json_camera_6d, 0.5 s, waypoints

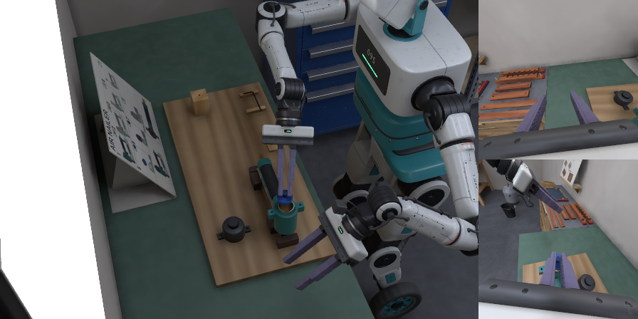R 116 81 1591, -5 100 -2, -100 -5 8, 12. L 128 255 1424, -71 62 34, -33 -71 62, 60. Base. Camera 1487, -3 -65 -76
{"right": {"position": [0.116, 0.081, 1.591], "rotation": [-0.078, -0.025, -0.997, -0.996, -0.048, 0.079], "gripper": 0.012}, "left": {"position": [0.128, 0.255, 1.424], "rotation": [-0.627, -0.329, -0.706, -0.329, -0.710, 0.623], "gripper": 0.060}, "base": [0.000, 0.000, 0.000]}

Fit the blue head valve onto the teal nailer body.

{"right": {"position": [0.121, 0.090, 1.594], "rotation": [-0.070, -0.032, -0.997, -0.997, -0.038, 0.071], "gripper": 0.000}, "left": {"position": [0.128, 0.255, 1.424], "rotation": [-0.627, -0.329, -0.706, -0.328, -0.711, 0.622], "gripper": 0.060}, "base": [0.000, 0.000, 0.000]}
